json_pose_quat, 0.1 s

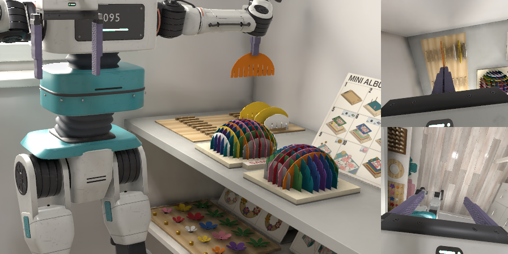R 329 -200 326, 0 0 -100, 0 -100 0, 128. L -128 727 272, 0 1 -100, 100 -9 0, 1. Base. Camera 1662 -773 573, -80 55 -25, 56 83 4
{"right": {"position": [0.329, -0.200, 0.326], "rotation": [0.001, -1.000, 0.000, -0.001], "gripper": 0.128}, "left": {"position": [-0.128, 0.727, 0.272], "rotation": [0.003, -0.739, -0.674, -0.004], "gripper": 0.001}, "base": [0.000, 0.000, 0.000]}

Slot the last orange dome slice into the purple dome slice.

{"right": {"position": [0.329, -0.200, 0.325], "rotation": [0.002, -1.000, 0.000, 0.000]}, "left": {"position": [-0.086, 0.704, 0.279], "rotation": [0.000, -0.736, -0.677, -0.001], "gripper": 0.000}}
